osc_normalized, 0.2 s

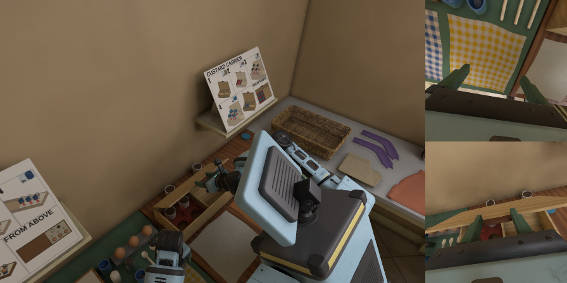R 577 15 243, 85 0 -53, 0 -100 1, 60. L 402 342 149, 0 0 -100, 0 -100 0, 110. Base. Camera 15 581 1141, 51 -57 -65, -75 -67 0

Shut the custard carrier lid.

[-0.064, 0.000, -0.064, 0.000, 0.000, 0.000, -0.04, 0.000, 0.000, 0.000, 0.000, 0.000, 0.000, -1.00, 0.000, 0.000, 0.000]
